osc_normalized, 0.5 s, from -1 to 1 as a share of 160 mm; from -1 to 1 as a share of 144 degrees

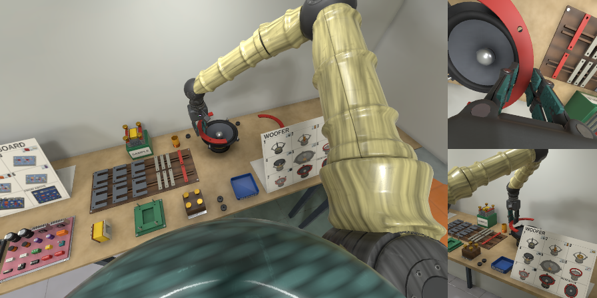R 779 -131 161, 1 0 -100, -2 100 0, 26. Base. Head -19 52. Camera 122 -25 844, 58 -20 -79, -33 -94 0

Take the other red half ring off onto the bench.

[0.077, -0.599, 0.143, 0.000, 0.000, 0.000, 0.71, 0.000, 0.000, 0.000, 0.000, 0.000]
